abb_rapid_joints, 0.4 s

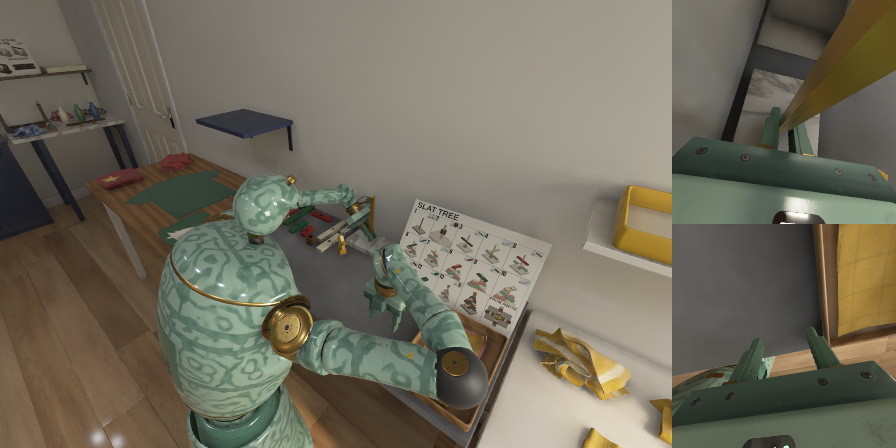R joints 140 65 -105 139 -107 108 -155, 393 -247 102, 0 0 -100, 21 -98 0, 59. L joints 97 36 -74 73 131 -73 -28, 687 117 49, 15 -69 -71, -97 -23 1, 13. Torso joints 139. Base. Camera -44 -625 789, 50 67 -55, 80 -60 -1
T_ROB_R: MoveAbsJ [139.8,65.3,-105.0,139.2,-106.7,108.0,-154.6], vmax, fine, tool0;
T_ROB_R: g_MoveTo 59.3;
T_ROB_L: MoveAbsJ [96.5,36.0,-74.4,73.0,130.5,-73.3,-28.2], vmax, fine, tool0;
T_ROB_L: g_MoveTo 12.9;
Set_torso [138.6];
Set_base [0.0,0.0,0.0];

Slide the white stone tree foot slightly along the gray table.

T_ROB_L: MoveAbsJ [96.2,36.1,-74.1,73.3,130.4,-72.8,-28.5], vmax, fine, tool0;
T_ROB_L: g_MoveTo 6.9;
